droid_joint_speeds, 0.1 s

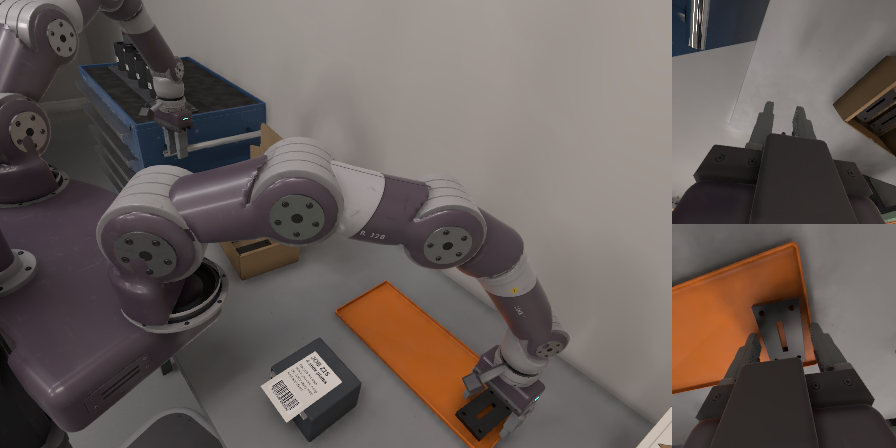R joints 55 71 17 52 0 40 -32, 356 -606 24, -1 0 -100, -39 -92 0, 72. L joints 21 47 8 88 0 39 -21, 480 354 162, -3 0 -100, 1 -100 0, 30. Torso joints 786. Base. Camera -141 -523 683, 71 39 -59, 54 -83 9

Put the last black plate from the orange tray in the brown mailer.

[0.01, -0.01, 0.01, 0.01, 0.05, -0.02, -0.05, 0.23, 0.00, 0.00, 0.00, 0.00, 0.00, 0.00, 0.00, 0.68, 0.000, 0.000, 0.000, 0.00]
